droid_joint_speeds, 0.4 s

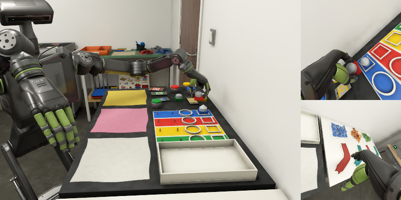R joints 95 41 -66 102 -113 97 -126, 528 -171 230, 0 0 -100, 100 0 0, 96, tips 15 -12 123, 21 106 124, 4 106 125, -13 107 122, -28 104 102. L joints 42 68 -19 85 49 -80 32, 512 568 92, 1 2 -100, -84 -54 -2, 39, tips 15 -19 124, 23 -72 125, 6 -72 125, -10 -43 56, -22 -41 51. Torso joints 346. Base. Camera 978 -369 494, -60 70 -38, 77 64 -2

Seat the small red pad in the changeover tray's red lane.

[0.00, 0.00, 0.00, 0.01, 0.00, 0.00, 0.00, 0.00, 0.000, 0.000, 0.000, 0.000, 0.000, 0.000, 0.000, 0.000, 0.000, 0.000, 0.000, 0.000, 0.000, 0.000, 0.000, 0.45, -0.46, -0.27, -0.19, -0.45, -0.26, 0.20, 0.75, 0.000, 0.000, 0.000, 0.000, 0.000, 0.000, 0.000, 0.000, 0.000, 0.000, 0.000, 0.000, 0.000, 0.000, 0.000, 0.000, 0.000, 0.000, 0.000]
